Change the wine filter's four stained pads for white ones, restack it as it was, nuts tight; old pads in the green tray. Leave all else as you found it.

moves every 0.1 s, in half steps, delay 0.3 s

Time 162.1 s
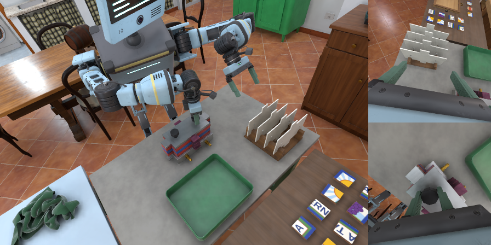C547 R488674409501600501536500407038e411617398 L549649424540577449421500438110e562619520

R495498492497392501500e497506498
R495498492497390501500e498502499
R496498491497390498500e498506496
R496498491497392498500e498506496
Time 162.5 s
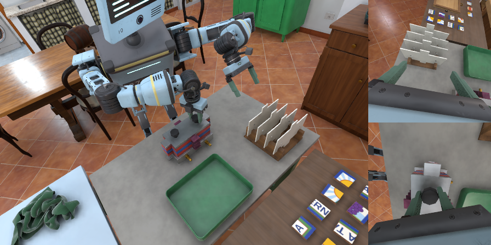C547 R488674410500600501593500463038e411619398 L549649424540576449421500438110e562619520

R496498491497392498500e495500497
R499498490497392498500e497500498
R499498490499394497500e493504496
R501498491499400497500e493508496
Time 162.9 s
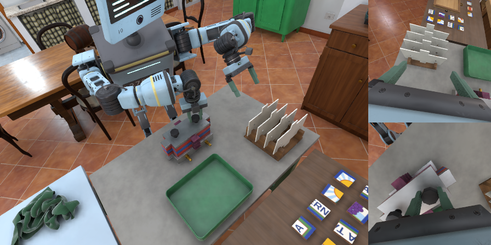C547 R488674410499600501590500544038e411620398 L549649424540576449421500438110e562619520

R501498491499408497500e495502497
R500498493499428497500
R500498493499448497500
R501498494499472497500
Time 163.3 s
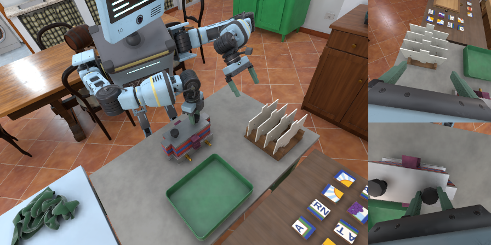C547 R488674409499600500535500594038e411621398 L549649424540576449421500438110e562619520

hold
R501498494500500500500
hold
hold
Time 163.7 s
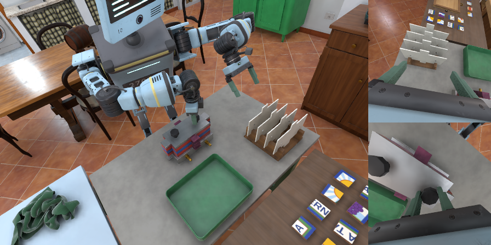C547 R488674409500600500511500599038e411621397 L549649424540576449421500438110e562619520

R501500498500500500500
hold
hold
hold
R500500500500500500500
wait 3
R501500498500504500514
R502500497500522500500
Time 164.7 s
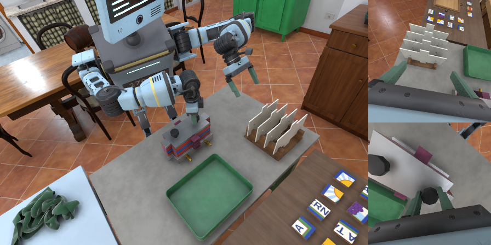C547 R487674409500600500510500600038e411621397 L549649424540577449421500438110e562619520

R501498494501542498500
R499500497501564498500
R500500500500582500500e502494501
R500500500500598500500
R500500500500606500500
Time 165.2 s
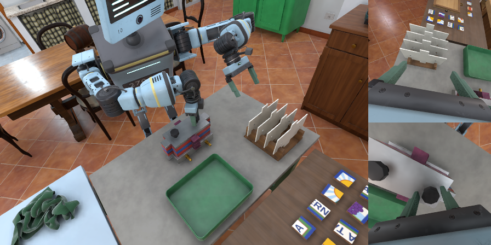C547 R488674408500600500532499595052e411622397 L549649424540577449421500438110e562619520

R500500500502608501500e497492501
R500500500502610501500
R500500500500610500500
R499500502500610500500e502492501
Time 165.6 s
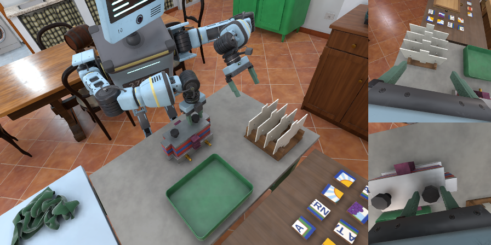C547 R488674409500600500588500548052e411620397 L549649424540577449421500438110e562619520

R500500500500610500500
R500500500500608500500
R500500500502608501500e499492502
R500498500502608501500
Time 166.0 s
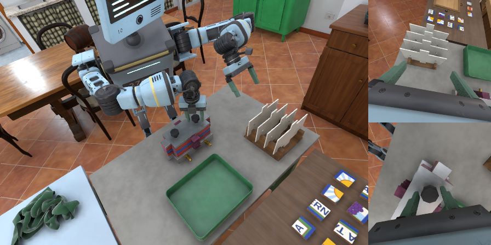C547 R488674409500600500595500467052e411619398 L549649424540576449421500438110e562619520

R500498500500610500500
R499502502500610500500e497490501
R500502500500608500500
R500500500500610500500e499490502
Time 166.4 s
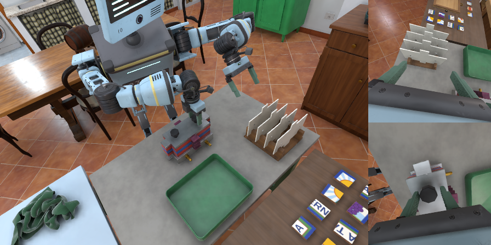C547 R488673408500600500541500409052e411618398 L549649424540577449421500438110e562619520

R500500500502610501500
R500498500503608499500e497488501
R502498501501610498500
R500500500500610500500
